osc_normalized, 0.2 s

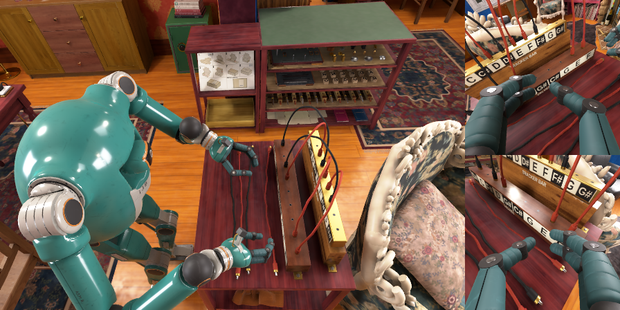R 533 -207 117, 69 51 -52, 67 -71 19, 20, tips 0 -19 145, 12 19 146, -12 19 146. L 502 16 179, 81 -34 -47, -51 -81 -29, 20, tips 0 19 145, 12 -18 146, -12 -18 147. Base. Camera 500 -535 888, -6 65 -76, 100 2 -6

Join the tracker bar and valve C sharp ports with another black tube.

[-0.057, -0.024, -0.022, -0.185, 0.112, 0.133, 0.67, 0.000, 0.000, 0.000, 0.000, 0.000, 0.000, 0.000, 0.000, 0.000, -0.066, 0.157, -0.079, 0.209, 0.164, -0.197, 0.68, 0.000, 0.000, 0.000, 0.000, 0.000, 0.000, 0.000, 0.000, 0.000, 0.000, 0.000, 0.000]
